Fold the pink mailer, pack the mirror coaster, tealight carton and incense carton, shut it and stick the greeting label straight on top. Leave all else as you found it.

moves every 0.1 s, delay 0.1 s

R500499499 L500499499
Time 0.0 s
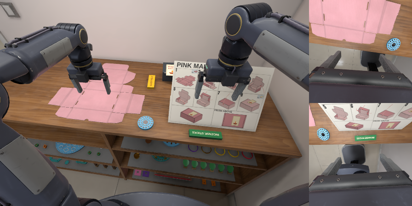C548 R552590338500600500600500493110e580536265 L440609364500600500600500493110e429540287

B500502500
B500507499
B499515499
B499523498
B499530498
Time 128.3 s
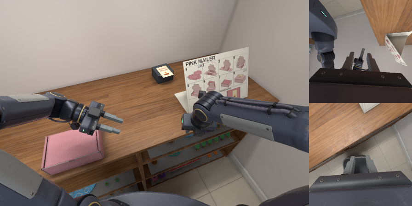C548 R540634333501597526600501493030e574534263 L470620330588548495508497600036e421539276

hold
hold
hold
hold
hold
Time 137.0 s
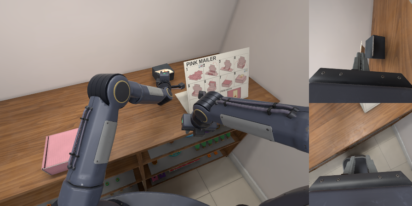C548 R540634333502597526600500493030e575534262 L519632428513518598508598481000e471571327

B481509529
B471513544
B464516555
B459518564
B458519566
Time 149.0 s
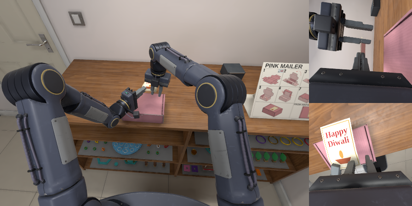C548 R504634386495600500593505464027e542564316 L490627392562500579500600500000e434558315

R514499499501541499500
R515499501501544498500
R516499503501543498500
R517499506502533498500
R518499509502518498500
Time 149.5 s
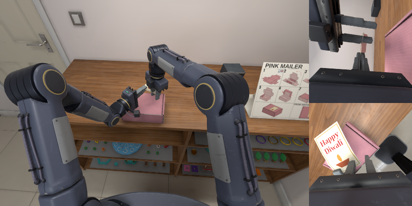C548 R503634382495600501557504418025e539560312 L491627393562499578500600501000e435558316

R521499510502498497500
R523500511502480497500
R523500510502470498500
R521500508502465498500
R518500505502462497500
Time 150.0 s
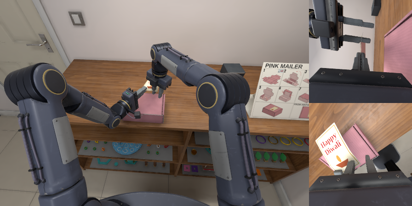C548 R506634385494600501581506441028e541562314 L491627391561498579501600501001e435558316

R516500503502462497500
R513500500501475498500
R512501497501488498505
hold
R512500496500495498500
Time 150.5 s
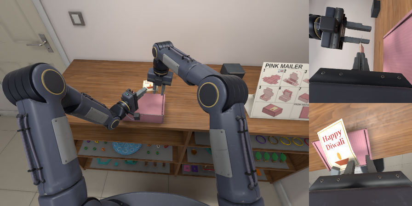C548 R507634388494600501597506477028e543565317 L491627390562499578500600502000e434558315

hold
hold
hold
R505500498500499498500
R497500501500501498500
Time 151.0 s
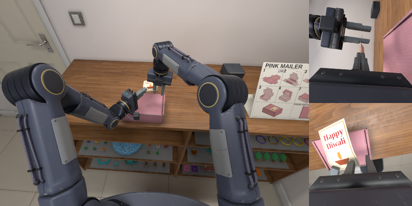C548 R507634388494600500597506478027e543565317 L491627390563499577500600501000e434558315

R493500502500502499500
R493500502
R496499501501501499500
R499499500
R500500499
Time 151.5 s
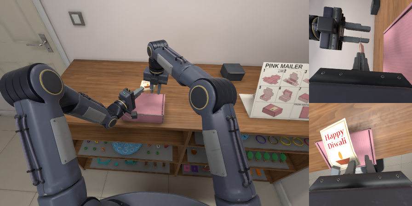C548 R503634389496600500597504477024e539569318 L487628392561500579500600501000e433558315

hold
L500499500499498500515
hold
hold
hold
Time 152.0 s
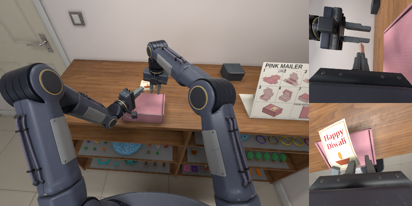C548 R503634389496600500597504477024e539569319 L487628392560500580500600501000e433558315

hold
hold
L502499499500500500500
L506498501
L509498505
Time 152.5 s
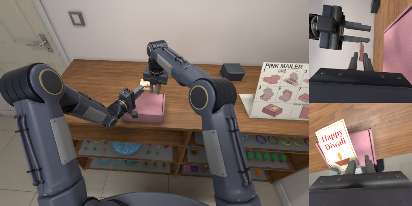C548 R503634390496600500597504476024e539569318 L487628392559500581500600500015e434557315

L512498507
L512497508500500500485
L508497505
hold
hold
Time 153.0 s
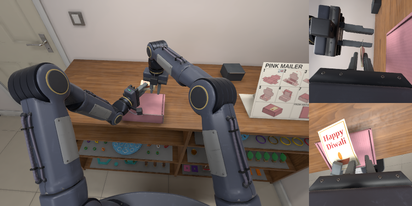C548 R503634390496600500597504476024e539569318 L492627396559500580500600500015e436558316

hold
hold
hold
hold
R502499499
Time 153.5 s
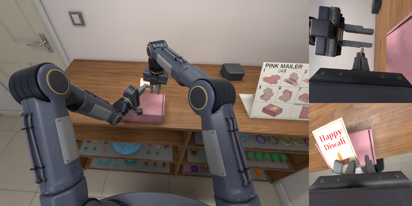C548 R503634389496600499597504476024e539569319 L492627396559499580500600501000e436558317

R510499499
R518499498501502500500
R524499496501512500500
R525500496501524499500e517487492
R523500496501535498500
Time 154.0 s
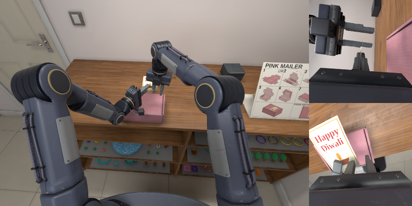C548 R506634388494600500594505467027e542566317 L495627395562499578500600501000e437559317

R521500498501543498507
R520500500501547498500
R519500501501549497500
R520501504501538497500
R522501506501521497500
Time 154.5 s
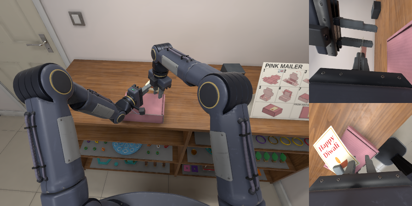C548 R506633384495600502558505419026e542560313 L497627396564499577500600501000e437559318

R526501508502498497500
R528501509502478497500
R528501508502467497500
R526501508503462497500
R524501506503459497500
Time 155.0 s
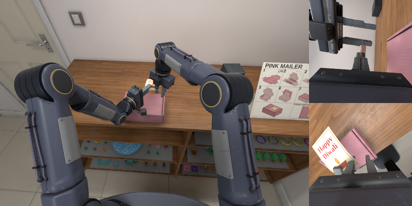C548 R509634387493600501581506441029e544562315 L497627395561498579501600501000e438559318

R523501504502460497500
R521500502502472497500
R519500499
hold
hold
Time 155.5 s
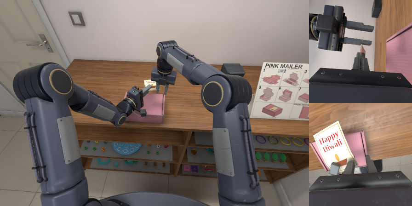C548 R511634389494600500598506479029e546565317 L497626394562499579500600502000e438559317

R517500498500518498500
R516500497500539498500
R515500498501553497500
R515500499501560497500
R516500502501562497500
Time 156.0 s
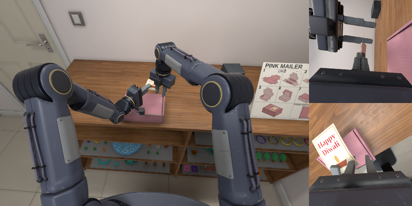C548 R509634386494600501576505435026e544562315 L497627396563499577500600501000e437559318

R517500504501560497500
R519501504501546497500
R522501503502525497500
R525501502502496497500
R528501503502470497500
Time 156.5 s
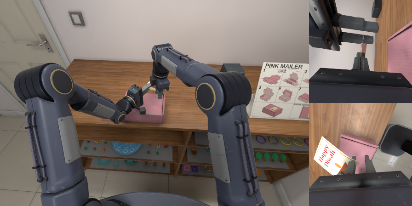C548 R508633384496600503532504405025e540559311 L497626396562499578501600501001e438559318

R528501504502457497500
R525501503502452497500
R522501502501449497500
R520501502501445497500
R518501501501445497500
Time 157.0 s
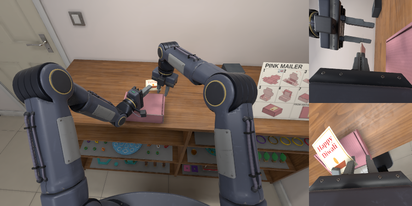C548 R512634388493600501591506459030e546562315 L497627393561498579501600502000e438558317

R517501500501447497504
R516501499501460498500
R516501499500477498500
hold
hold
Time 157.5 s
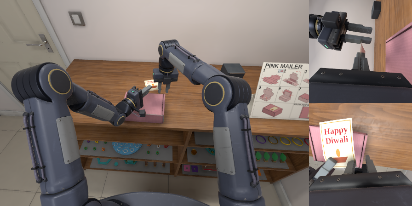C548 R513634391494600499599506515028e547568319 L497627393563499578501600501000e438558317

hold
R516500495500495498500
hold
R516500496499496498500
hold
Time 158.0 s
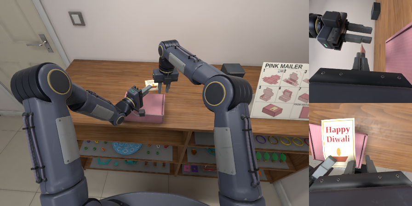C548 R513634391494600500598506518028e548567319 L497627393564499577501600500000e437558317

hold
R505500503
R494500510
R490500508
R491499502 L491500501500497500515
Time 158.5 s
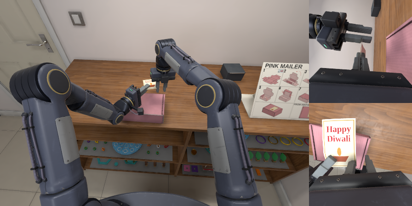C548 R510634393495600499598505522025e544571321 L494627396561500579500600499000e437558317

R495498499
hold
L501500498501499501500
hold
hold
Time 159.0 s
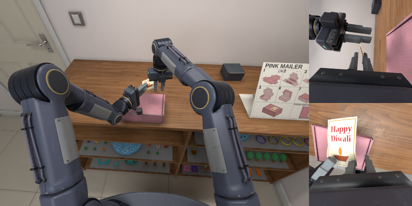C548 R507634394496600498598504522024e541574322 L492627396560500580500600500015e436558317

L501499498500498500500
R500500498 L504498500500492500500
L508498500500485500500
L510500500500482500500
L509500500500481500485
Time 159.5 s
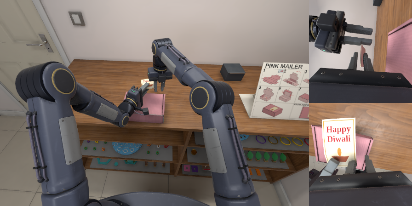C548 R507634394496600498598504521024e541574322 L494627396547500588500600500015e440558317

L506500499500485500500
L505499499500489500500
L502499499500494500500
R502499499 L501499499
R510499499
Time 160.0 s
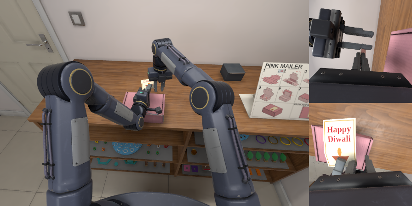C548 R507634394496600498598504521024e541574322 L497627396528500596500600500001e451558318

R519498500500502500500
R525499501500512500500
R527499501500524499500
R524499501500538498500
R521499501500550498500e508494497
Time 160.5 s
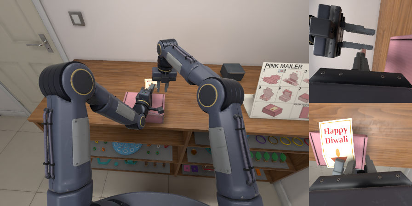C548 R512634392494600499600506501028e545570321 L500627397532500595500600500000e451558318

R519499502500557498506
R518499503501561498500
R517499505501561497500
R517500506501559497500
R519501507503547497500
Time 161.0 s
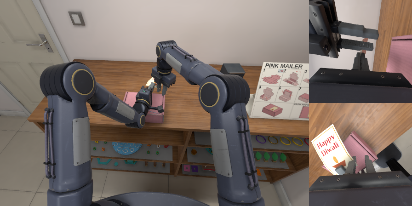C548 R510633389494600500565504424024e544565317 L500626398532499595500600501000e451558319

R521500506503530497500
R525500506503501496500
R528501507503474497500
R528501508503460497500
R525501508502456497500
